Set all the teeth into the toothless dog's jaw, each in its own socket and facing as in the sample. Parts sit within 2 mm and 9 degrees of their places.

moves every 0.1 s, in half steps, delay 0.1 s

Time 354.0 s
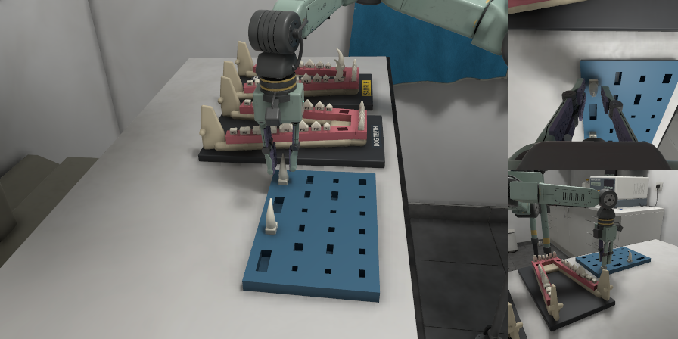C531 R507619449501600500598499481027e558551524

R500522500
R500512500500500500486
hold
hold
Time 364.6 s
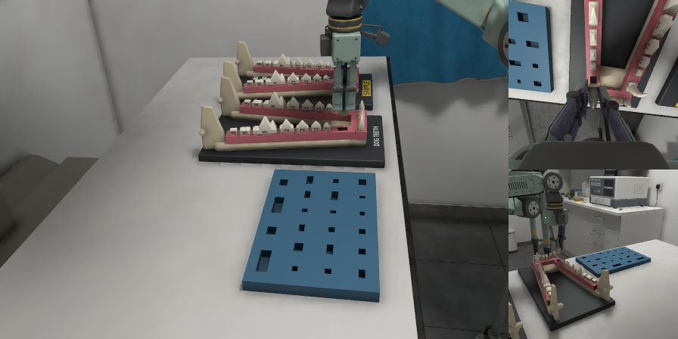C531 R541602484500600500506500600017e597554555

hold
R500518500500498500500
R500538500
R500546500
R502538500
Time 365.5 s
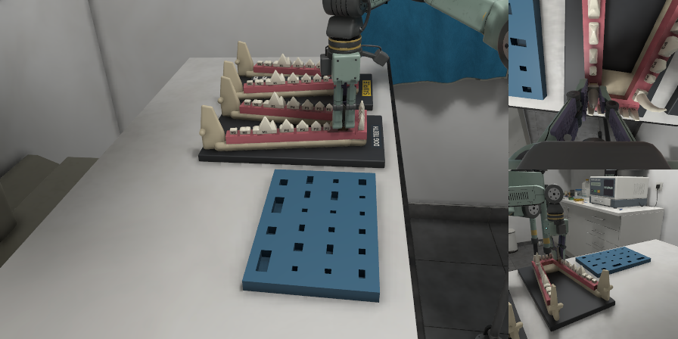C531 R541613485500600500505500600017e596559556

hold
hold
R500500500
hold
R500500500500500500510
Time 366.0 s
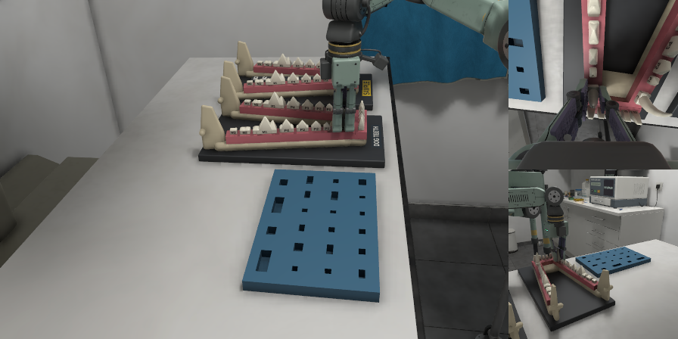C531 R541614485500600500505500600017e596560556

hold
hold
hold
R500498500
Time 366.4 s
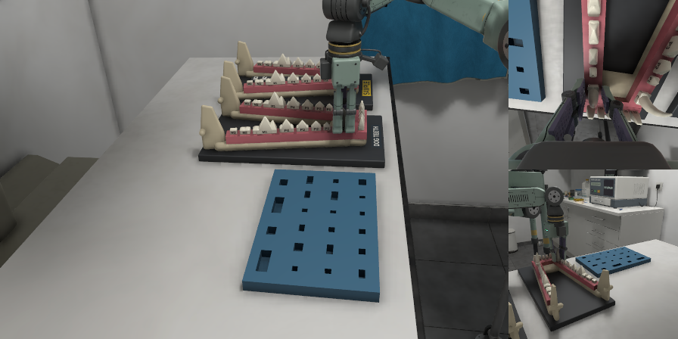C531 R541614485500600500505500600027e596560556

R500482500
R500462500
R500440500
R500422500500500500532
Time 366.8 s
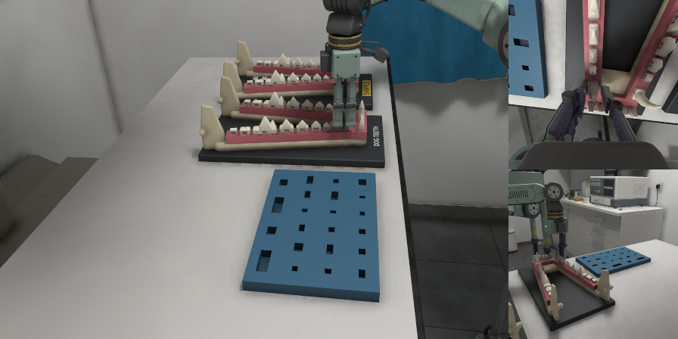C531 R541607484500600500505500600027e597556555

R500408502
R500406500
R500414500
R500424500
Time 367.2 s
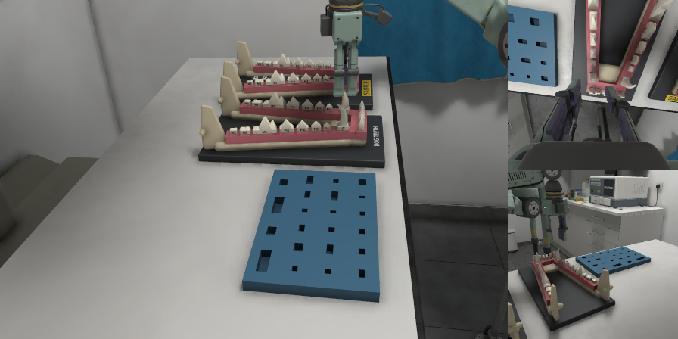C531 R541588485500600500505500600050e597548553

R500444500
R500464500
R500482500
hold
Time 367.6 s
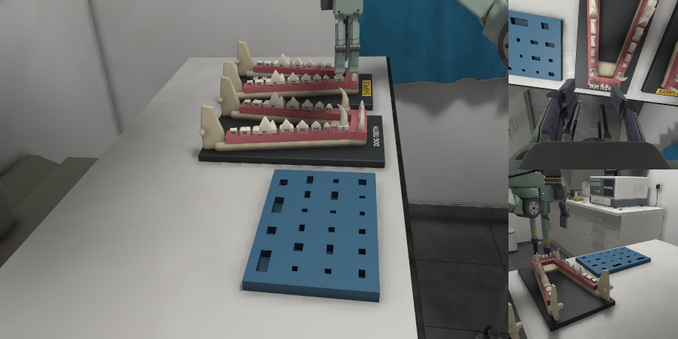C531 R541579485500600500505500600059e596544551

hold
hold
hold
hold
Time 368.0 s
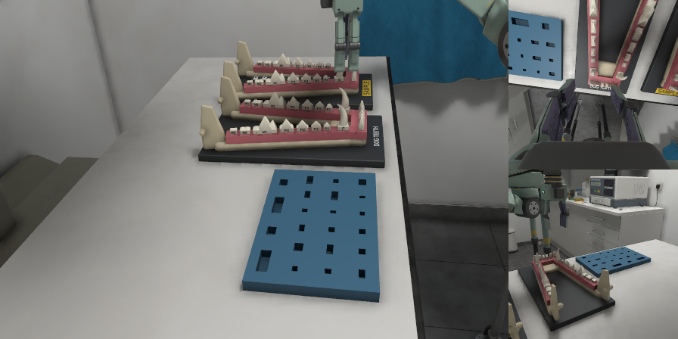C531 R541579485500600500505500600059e596544551

hold
hold
hold
hold
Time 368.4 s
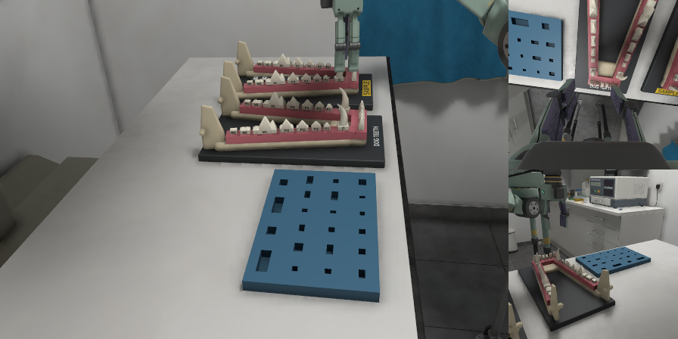C531 R541579485500600500505500600059e596544551

done
